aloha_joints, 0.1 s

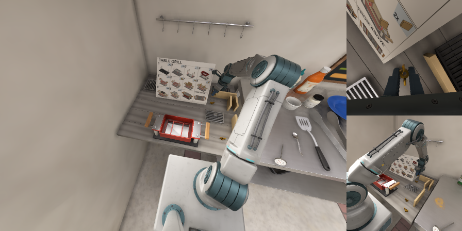R joints 18 49 20 82 -4 46 -63, 682 -19 91, 11 19 -98, 87 -50 0, 16. Torso joints 537. Base. Camera -5 163 717, 56 11 -82, 19 -98 0
[0.317, 0.847, 0.344, 1.430, -0.078, 0.801, -1.092, 0.14, 0.537, 0.000, 0.000, 0.000]

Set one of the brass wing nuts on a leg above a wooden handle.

[0.309, 0.723, 0.368, 1.560, -0.064, 0.801, -1.069, 0.00, 0.537, 0.000, 0.000, 0.000]
